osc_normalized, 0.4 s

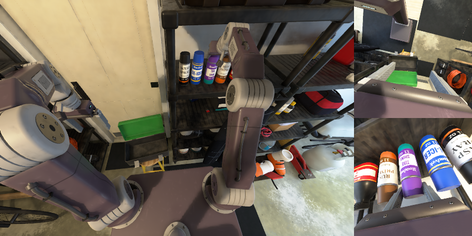R 679 -289 1530, 77 -11 -63, 14 99 0, 59. L 345 333 1395, 0 0 -100, 0 100 0, 110. Head -6 52. Camera 17 -8 1840, 61 -6 -79, -10 -99 0

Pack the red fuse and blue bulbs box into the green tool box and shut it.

[0.001, -0.001, 0.012, 0.000, 0.000, 0.000, 0.11, 0.002, -0.001, 0.000, 0.000, 0.000, 0.000, -1.00, 0.000, 0.000]
